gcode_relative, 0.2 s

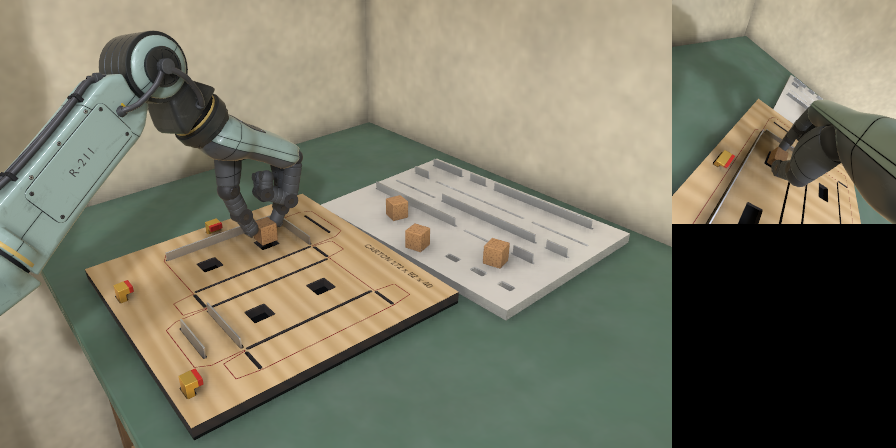R 618 60 53, 0 0 -100, 98 -20 0, 8, tips 20 37 148, 21 75 150, 8 54 76, -13 52 67. Base. Camera 176 -535 447, 61 63 -48, 70 -72 -5

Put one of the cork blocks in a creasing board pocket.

G91 G1 X0.2 Y1.0 Z-3.3 A0.0 B0.0 C0.0 S0.0
